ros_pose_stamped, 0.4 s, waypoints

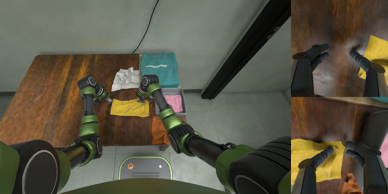R 548 -6 23, 6 -21 -98, 18 -96 22, 29, tips 0 -23 145, 12 23 146, -12 23 146. L 533 301 24, 3 21 -98, -5 -98 -21, 50, tips 0 34 146, 12 -33 146, -12 -33 147. Base. Head 0 60. Camera 100 1 859, 50 0 -87, 0 -100 0
right_pose: {position: {x: 0.5481, y: -0.0062, z: 0.0228}, orientation: {x: 0.990, y: 0.091, z: 0.018, w: 0.109}}
right_gripper: {position: 0.0290}
right_thumb: {thumb_x: 0.0000, thumb_y: -0.0230, thumb_z: 0.1450}
right_index: {index_x: 0.0115, index_y: 0.0230, index_z: 0.1465}
right_middle: {middle_x: -0.0115, middle_y: 0.0233, middle_z: 0.1464}
left_pose: {position: {x: 0.5326, y: 0.3010, z: 0.0243}, orientation: {x: -0.994, y: 0.028, z: -0.013, w: 0.108}}
left_gripper: {position: 0.0495}
left_thumb: {thumb_x: 0.0000, thumb_y: 0.0335, thumb_z: 0.1456}
left_index: {index_x: 0.0115, index_y: -0.0329, index_z: 0.1465}
left_middle: {middle_x: -0.0115, middle_y: -0.0333, middle_z: 0.1470}
base: {forward: 0.0000, left: 0.0000, turn_left: 0.000}
head: {pan: -0.001, tilt: 1.049}

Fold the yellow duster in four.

right_pose: {position: {x: 0.5479, y: -0.0048, z: 0.0332}, orientation: {x: 0.991, y: 0.091, z: 0.017, w: 0.096}}
right_gripper: {position: 0.0440}
right_thumb: {thumb_x: 0.0000, thumb_y: -0.0325, thumb_z: 0.1457}
right_index: {index_x: 0.0115, index_y: 0.0280, index_z: 0.1465}
right_middle: {middle_x: -0.0115, middle_y: 0.0283, middle_z: 0.1464}
left_pose: {position: {x: 0.5324, y: 0.2973, z: 0.0380}, orientation: {x: -0.996, y: 0.028, z: -0.013, w: 0.089}}
left_gripper: {position: 0.0292}
left_thumb: {thumb_x: 0.0000, thumb_y: 0.0196, thumb_z: 0.1425}
left_index: {index_x: 0.0115, index_y: -0.0224, index_z: 0.1450}
left_middle: {middle_x: -0.0115, middle_y: -0.0217, middle_z: 0.1445}
base: {forward: 0.0000, left: -0.0002, turn_left: 0.000}
head: {pan: 0.002, tilt: 1.049}
